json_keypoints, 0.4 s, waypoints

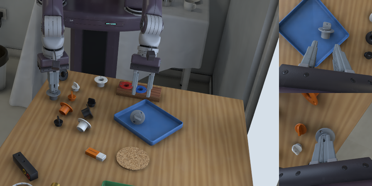R 554 -119 52, 1 0 -100, 40 -91 1, 3. L 621 181 93, 40 -7 -91, -17 -98 0, 38. Camera 1747 46 826, -83 10 -55, 5 99 11
{"right": {"points": [552.8, -118.2, 171.5, 549.2, -108.3, 51.4, 558.5, -129.3, 51.6]}, "left": {"points": [573.1, 189.6, 202.2, 616.1, 152.3, 92.7, 626.2, 209.3, 92.5]}}

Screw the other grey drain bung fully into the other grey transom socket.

{"right": {"points": [552.1, -118.5, 189.8, 549.0, -109.3, 69.8, 557.1, -127.6, 69.9]}, "left": {"points": [565.6, 184.3, 202.5, 608.6, 150.1, 91.9, 623.1, 206.1, 95.4]}}
